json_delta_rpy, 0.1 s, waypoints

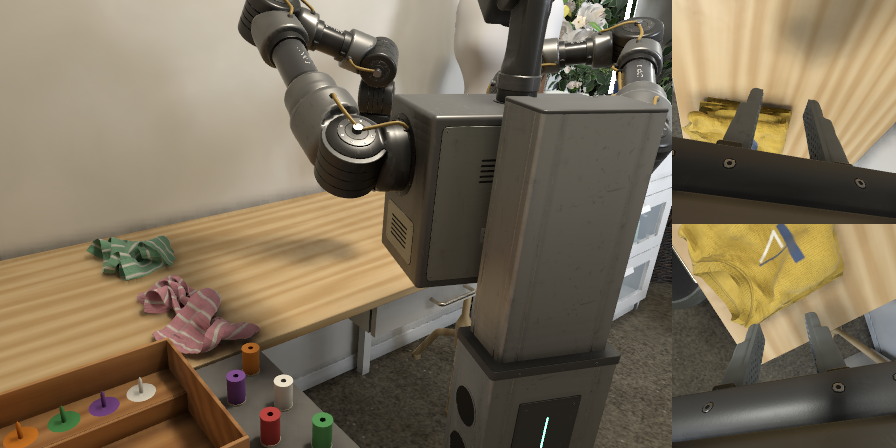R 522 -210 982, 9 24 -97, 98 16 13, 40. L 440 104 982, 22 -5 -97, 89 43 18, 40. Base. Camera -746 491 1392, 89 -23 -39, -24 -97 4

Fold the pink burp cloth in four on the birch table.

{"right": {"position": {"x": 0.3, "y": 1.7, "z": 0.1}, "rotation": {"roll": -0.1, "pitch": 0.0, "yaw": 0.0}}, "left": {"position": {"x": 0.2, "y": 2.0, "z": -0.3}, "rotation": {"roll": -0.1, "pitch": 0.0, "yaw": 0.0}}, "base": {"forward": 0.0, "left": 0.0, "turn_left": 1.8}}
